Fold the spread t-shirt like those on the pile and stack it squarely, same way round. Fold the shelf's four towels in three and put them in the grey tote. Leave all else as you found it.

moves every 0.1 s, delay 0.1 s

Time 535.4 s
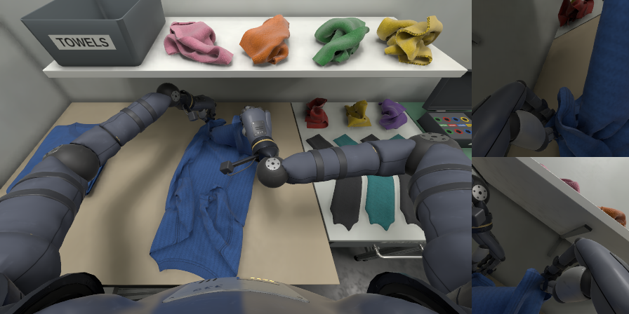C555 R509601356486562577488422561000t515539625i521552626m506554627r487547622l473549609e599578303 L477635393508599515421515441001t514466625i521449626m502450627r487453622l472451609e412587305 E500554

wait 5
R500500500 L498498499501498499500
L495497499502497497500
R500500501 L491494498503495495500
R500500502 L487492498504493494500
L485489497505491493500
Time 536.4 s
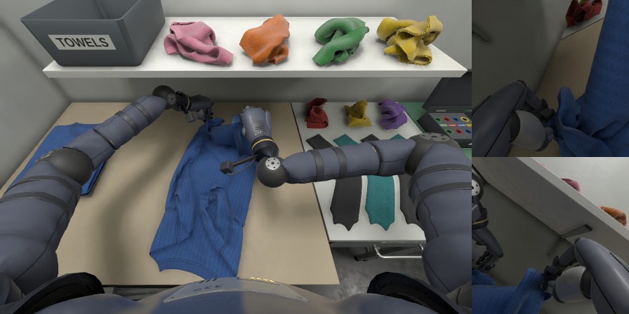C555 R509601356486562577488422561000t515539625i521552626m506554627r487547622l473549609e599578303 L474633393512597519425521437001t514466625i521449626m502450627r487453622l472451609e409588303 E500554

R500499501 L484488495506491492500
R500499502 L485487493507491492500
L485487492506490491500
R501500501 L485486492506490491500t506463482
L486485491507490492500
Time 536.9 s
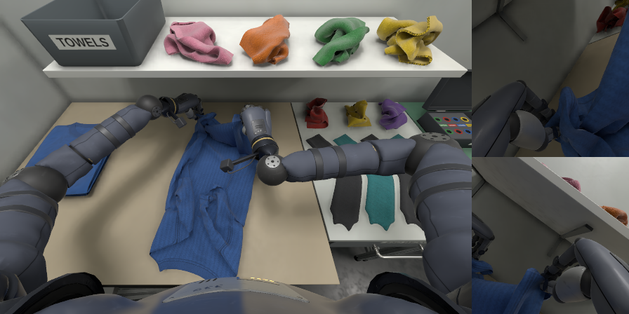C555 R509601357486562577488422561000t515539625i521552626m506554627r487547622l473549609e599578303 L466626390522592532442539428001t514466624i521449626m502450627r487453622l472451609e397590293 E500554

L487485490508491493500
R500500500500501500500 L487485489508492493500
R500500500500502500500 L487484487509492493500
R501500499500502500500 L488483484510492494500
R501500499500502500500 L489482482511492495500
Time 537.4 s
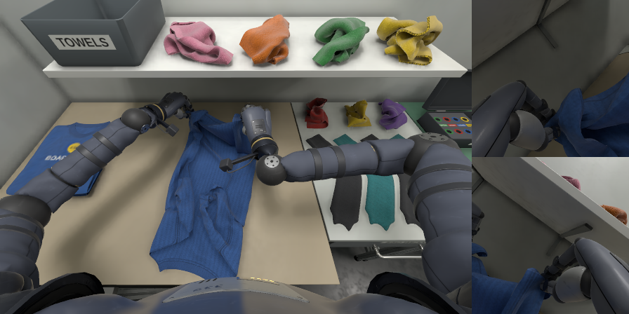C555 R509601357487562577489422561000t515539625i521552626m506554627r487547622l473549609e599578303 L459617385527582550461557428001t513465624i521449626m502450627r487453622l472451609e390597280 E500554

R502499499500502500500 L489481480511492495500
R502499500500502500500 L490482477511492495500
R502500500500503500500 L490482475511493496500
R501500498500503500500 L491483474509494497500
R502500497500503500500 L493484474507496497500
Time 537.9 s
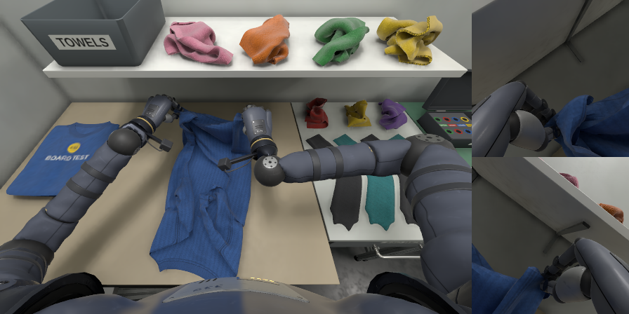C555 R510601357490562578492422562000t515539625i521552626m506554627r487547622l473549609e598579304 L453607375525569567475572435001t513465624i521449626m501449628r487453622l472451609e391610262 E500554

R502500498500503500500 L496488479506497498500
R501500498 L498492485504498499500
R501500499500501500500 L499496493502499499500
hold
hold
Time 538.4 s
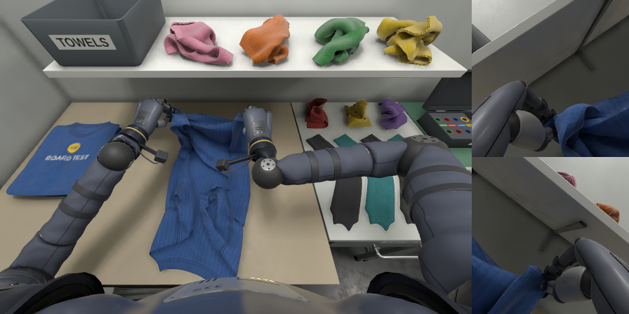C555 R511601356493562578494422562000t515539625i521552626m506554627r487547622l473549609e597580304 L451601365524562575481578441001t513465624i521449626m501449628r487453622l472451609e393616251 E500554

hold
R500500500
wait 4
B495500500
B485500500
B472500500
B460500500
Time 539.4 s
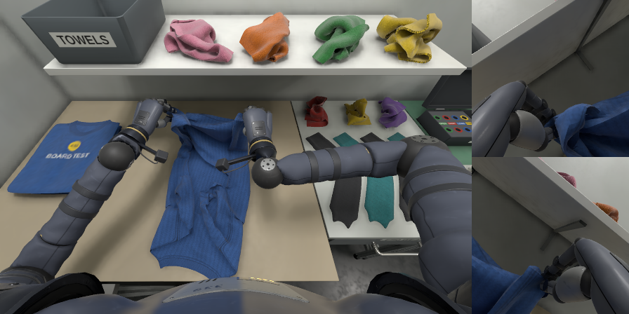C555 R511602356493563578494422562000t515539625i521552626m506554627r487547622l473549609e597580302 L451602365524562574481578441001t513465624i521449626m501449628r487453622l472451609e393616250 E500554

L500497495 B450500500
B443500500
B438500500
B436500500
B436500500
